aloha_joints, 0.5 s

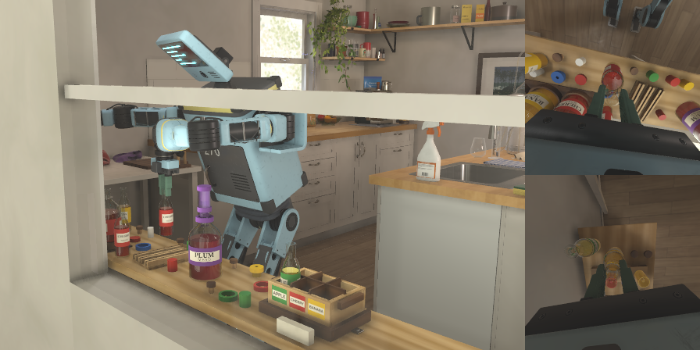R joints 113 77 -96 47 85 -78 -127, 418 -789 200, 4 -20 -98, -99 -15 -1, 25. L joints 112 3 -95 111 -93 86 -73, 321 -62 191, 0 0 -100, 3 100 0, 25. Torso joints 441. Base. Camera 1462 1529 599, -71 -68 -18, -70 72 0
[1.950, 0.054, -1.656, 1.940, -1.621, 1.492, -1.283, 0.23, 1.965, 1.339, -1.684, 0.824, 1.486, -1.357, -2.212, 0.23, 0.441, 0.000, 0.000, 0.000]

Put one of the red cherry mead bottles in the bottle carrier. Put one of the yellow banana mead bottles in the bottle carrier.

[2.027, 0.119, -1.590, 2.092, -1.530, 1.527, -1.199, 0.11, 2.190, 1.468, -1.551, 1.216, 1.318, -1.712, -2.012, 0.11, 0.440, 0.000, 0.000, 0.000]
